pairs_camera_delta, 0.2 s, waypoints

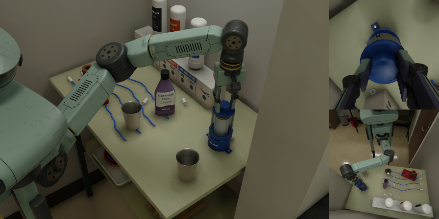R 190 -17 1186, -1 74 67, -99 6 -8, 36. Base. Camera 963, 0 -74 -67

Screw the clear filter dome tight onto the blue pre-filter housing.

position x=+0 y=-1 z=+1 rotation rx=-0.1 ry=+19.3 rz=+17.4 grip=-36 | base forward=+0 left=+0 turn_left=+0.0
